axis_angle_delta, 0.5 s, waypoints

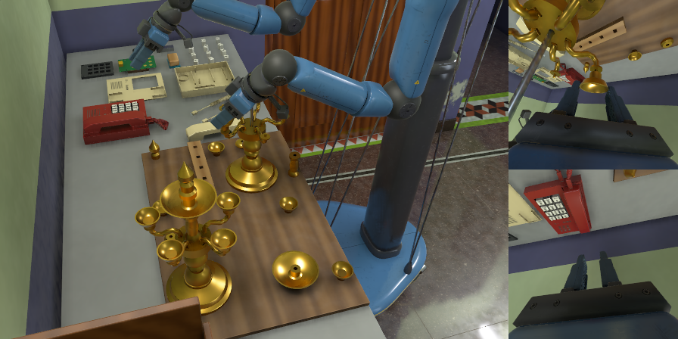R 676 -216 268, 66 0 -76, 0 100 0, 26. L 496 97 260, 48 -43 -76, 65 76 -3, 48. Base. Camera 689 1064 955, -20 -72 -66, -96 27 0

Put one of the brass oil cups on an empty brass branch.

right position: 0.0 0.0 0.0
left position: -0.1 0.0 -1.0; gripper: 3.8
